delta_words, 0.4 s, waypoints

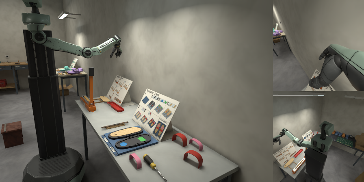R -257 145 2055, -45 85 27, 51 0 86, 58, tips 20 3 149, 19 109 150, 8 52 90, -13 48 80. Base. Camera 644, 0 26 97, 100 -1 0

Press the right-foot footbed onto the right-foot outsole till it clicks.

R right 1 near 1 tipaway 0 close 1t500500500i500500500m500500500r499500499 B488500500
